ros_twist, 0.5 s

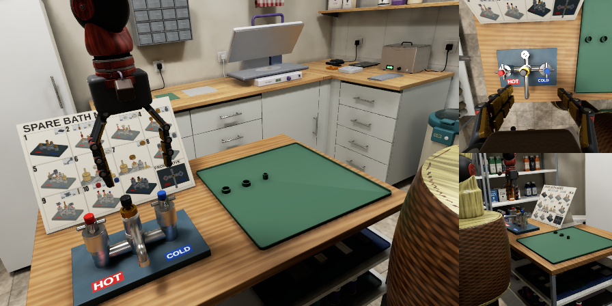R 504 430 235, 1 0 -100, -8 -100 0, 101. Base. Camera -20 533 486, 78 -46 -42, -54 -84 -7

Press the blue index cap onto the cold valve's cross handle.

twist: {linear: {x: -0.033, y: 0.046, z: 0.043}, angular: {x: 0.00, y: 0.01, z: 0.00}}
gripper: {position: 0.132}
cmd_vel: {linear: {x: 0.000, y: 0.000}, angular: {z: 0.000}}
